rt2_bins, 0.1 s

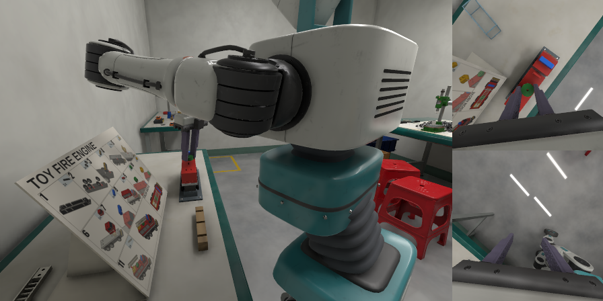R 380 -329 202, 0 0 -100, -99 -16 0, 77. L 511 74 134, 19 5 -98, 26 -97 0, 33. Base. Camera -163 450 395, 73 -61 -30, -64 -77 -1

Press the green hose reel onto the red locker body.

0 128 128 128 128 128 128 102 128 129 126 128 128 128 255 128 128 128
